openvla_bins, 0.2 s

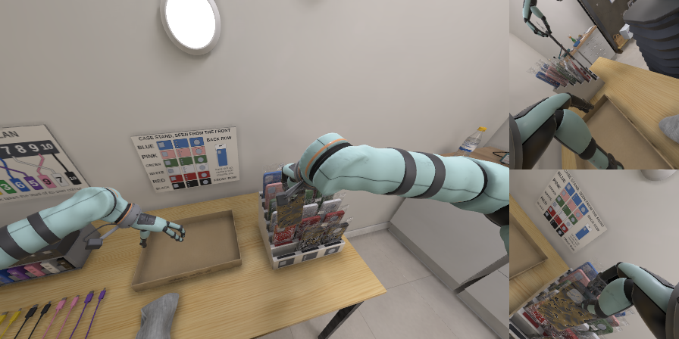R 93 59 439, 9 72 69, -25 -66 71, 6, tips 13 28 105, 21 47 106, 6 47 106. L -276 218 514, 1 82 57, -97 14 -18, 81, tips 13 14 101, 18 -89 104, 4 -93 103. Base. Head 6 32. Camera 674, 0 -82 -57

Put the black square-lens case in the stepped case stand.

129 128 127 129 128 127 0 128 128 128 128 128 128 128 128 128 127 129 128 127 127 127 255 128 128 128 128 128 128 128 128 128 128 128 128 128 128
